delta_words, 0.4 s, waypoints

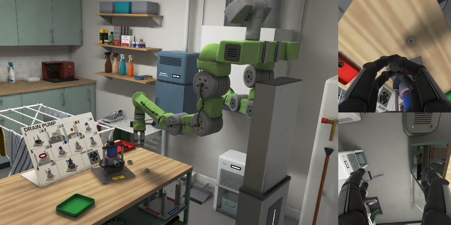R 309 549 1916, 0 100 0, -69 0 -73, 126, tips 18 -74 147, 18 74 147, -18 74 147, -18 -74 147. L -136 624 1580, 0 100 1, 16 1 -99, 0, tips 20 3 146, 18 -3 145, -18 -3 145, -18 3 145. Base. Camera 759, 1 26 96, 100 -5 0

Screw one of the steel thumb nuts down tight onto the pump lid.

R right 0 L left 51 up 69 near 11 ccw 37t499491495i500515492m500513493r500486493 B500500500
